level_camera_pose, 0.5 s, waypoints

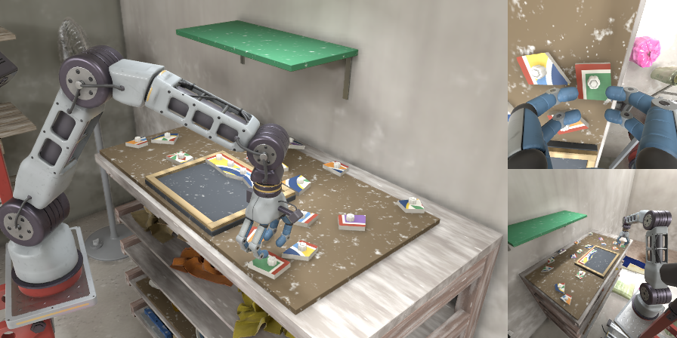R 27 654 863, -1 100 1, -66 0 -75, 35, tips 18 -26 131, 18 25 130, -18 25 131, -18 -25 131. Base. Camera 712, 0 47 88, 100 0 0
R507664466499600501434500425035t500500500i500500500m500500500r500500500 B500500500

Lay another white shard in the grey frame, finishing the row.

R507666465499600500434500425035t500499500
